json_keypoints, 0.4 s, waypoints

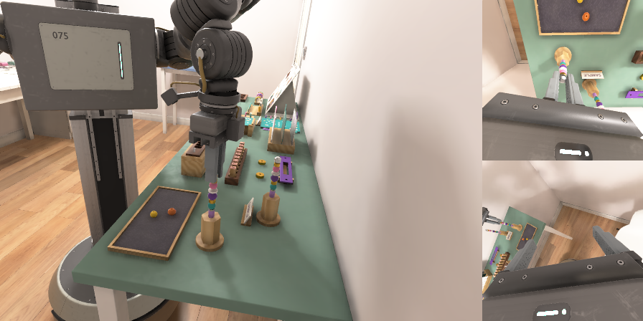R 415 -338 340, 63 29 -72, 14 -95 -27, 110. L 614 210 166, 0 -1 -100, -71 70 -1, 14. Base. Camera 1043 57 407, -82 39 -42, 39 91 9
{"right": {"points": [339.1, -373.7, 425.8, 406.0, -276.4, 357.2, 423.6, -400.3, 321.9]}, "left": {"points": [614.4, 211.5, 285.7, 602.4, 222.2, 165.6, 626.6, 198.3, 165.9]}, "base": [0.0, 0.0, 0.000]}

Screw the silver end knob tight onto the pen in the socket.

{"right": {"points": [339.3, -373.5, 425.8, 406.2, -276.3, 357.2, 423.8, -400.1, 322.0]}, "left": {"points": [613.8, 210.9, 286.6, 598.9, 230.0, 166.6, 628.8, 191.2, 166.7]}, "base": [-0.1, 0.0, 0.000]}
